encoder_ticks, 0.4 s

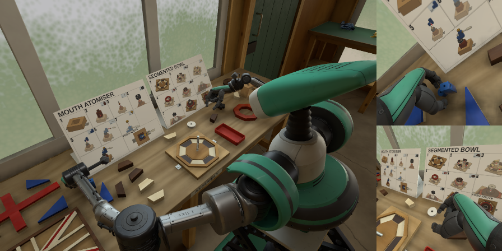R joints 50 57 -25 104 87 -62 32, 573 -187 129, -10 64 -76, 99 15 0, 16, tips 15 26 125, 15 69 126, 6 44 74, -10 40 66, -21 39 60. L joints 104 71 -102 72 95 -42 -1, 629 496 20, 0 0 -100, -100 2 0, 36, tips 15 -22 124, 23 -73 125, 6 -72 125, -10 -40 66, -22 -39 60. Torso joints 157. Base. Camera -46 578 789, 56 -54 -63, -69 -72 1
2621,2695,1761,3236,3032,1348,2407,16,15,26,125,15,69,126,6,44,74,-10,40,66,-21,39,60,3232,2852,885,2862,3125,1573,2036,36,15,-22,124,23,-73,125,6,-72,125,-10,-40,66,-22,-39,60,157,0,0,2048

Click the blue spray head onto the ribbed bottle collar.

2621,2695,1761,3235,3033,1348,2406,15,15,25,125,15,68,126,6,43,74,-10,40,66,-21,40,60,3227,2852,884,2862,3125,1579,2036,31,15,-25,124,23,-69,125,6,-69,125,-10,-40,66,-21,-39,60,157,0,0,2048
